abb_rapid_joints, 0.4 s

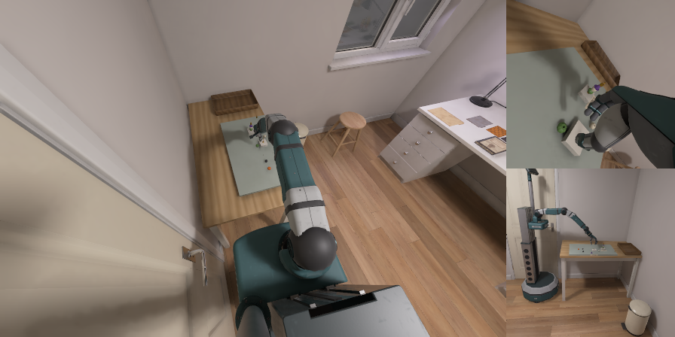R joints 4 75 57 11 -14, 799 -44 112, 2 -15 -99, 99 13 0, 36, tips 15 21 124, 24 72 125, 6 73 125. Torso joints 792. Base. Camera 10 159 932, 55 -11 -83, -20 -98 0
MoveAbsJ [3.9,74.8,57.0,10.6,-14.3], vmax, fine, tool0;
g_MoveTo 36.2;
Set_thumb [15.1,21.2,124.2];
Set_index [23.7,72.2,125.3];
Set_middle [6.1,72.6,125.4];
Set_torso [792.4];
Set_base [0.0,0.0,0.0];

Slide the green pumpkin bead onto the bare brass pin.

MoveAbsJ [3.9,73.8,57.8,10.7,-14.3], vmax, fine, tool0;
g_MoveTo 36.1;
Set_thumb [14.7,20.8,124.5];
Set_index [23.6,71.9,125.5];
Set_middle [6.1,72.8,125.4];
Set_torso [756.4];
